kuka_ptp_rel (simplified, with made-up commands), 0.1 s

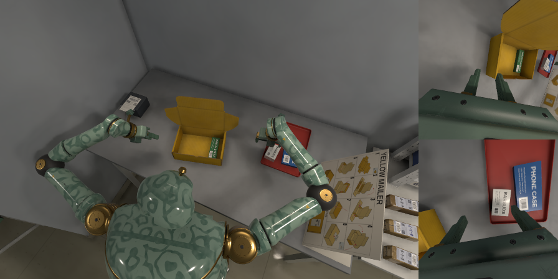R joints 125 58 -96 97 -123 105 12, 608 -338 123, 23 -2 -97, -10 -99 0, 98. L joints 125 66 -88 122 -102 81 34, 529 208 167, 33 -42 -84, -8 -90 42, 35. Torso joints 145. Base. Camera 57 -181 1029, 50 12 -86, 17 -98 -4

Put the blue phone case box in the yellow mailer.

R: PTP_REL {A1 -0.36, A2 0.30, A3 -0.23, A4 -4.40, A5 0.51, A6 -0.81, A7 -4.31}
